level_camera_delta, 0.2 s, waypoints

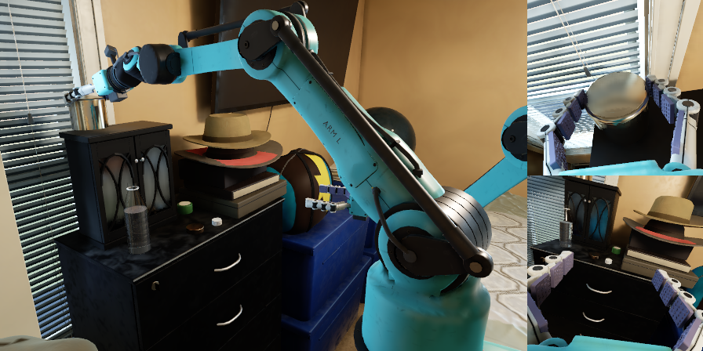R 139 347 961, -90 0 43, 43 0 90, 116. L -490 81 1014, -80 34 49, 53 0 85, 92. Camera 498, 0 29 96, 100 0 0

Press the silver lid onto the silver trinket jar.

R500500500 L501500500500500500488
